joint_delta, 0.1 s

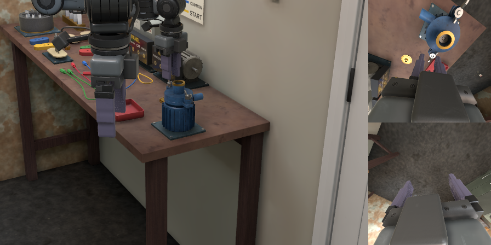R joints -34 98 15 101 -69 3 105, 363 -552 1175, 0 0 -100, 0 -100 0, 94. L joints -6 0 -3 101 -12 -94 -24, 394 206 979, 0 0 -100, -63 -78 0, 28. Torso joints 769. Base. Camera 557 -1520 1622, -6 90 -42, 100 8 1

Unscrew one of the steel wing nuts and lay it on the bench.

L505492517495393496344500 B500500500
